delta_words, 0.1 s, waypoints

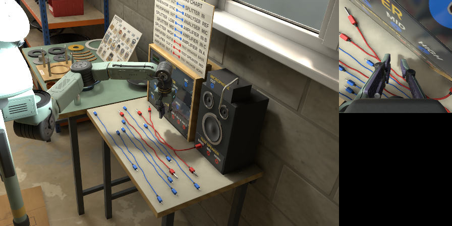R 39 861 1387, 8 98 19, 93 0 -38, 24. Base. Camera 954, 4 52 85, 100 -7 0

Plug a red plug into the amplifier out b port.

R left 35 down 16 away 69 ccw 13 B500500500
